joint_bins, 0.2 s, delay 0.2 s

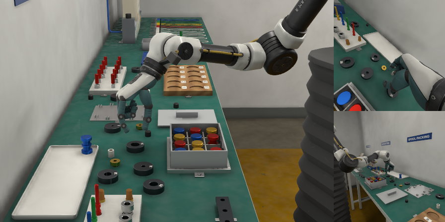R joints 3 32 101 38 -63 11, 474 -355 95, 2 21 -98, 100 -4 1, 20, tips 15 23 124, 15 71 125, 6 44 73, -10 40 66, -22 39 60. Torso joints 434. Base. Camera 828 706 551, -36 -87 -35, -92 39 0

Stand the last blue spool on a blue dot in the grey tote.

160 124 84 129 133 110 52 128 128 128 128 128 128 128 128 128 128 128 128 128 128 128 128 128 128 128
